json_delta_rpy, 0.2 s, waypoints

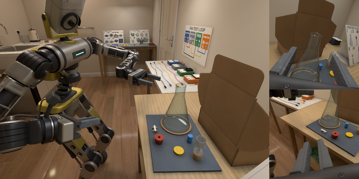R 338 -329 188, 50 79 -34, 86 -45 22, 16. L 506 -26 216, 92 -38 -4, -38 -92 0, 70. Camera 555 -665 489, -20 87 -45, 98 22 -2

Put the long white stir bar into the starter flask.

{"right": {"position": {"x": 52.2, "y": 41.0, "z": -21.8}, "rotation": {"roll": -9.8, "pitch": 5.3, "yaw": 8.7}}, "left": {"position": {"x": -0.5, "y": 0.1, "z": 0.3}, "rotation": {"roll": -0.1, "pitch": 0.0, "yaw": -0.1}}}
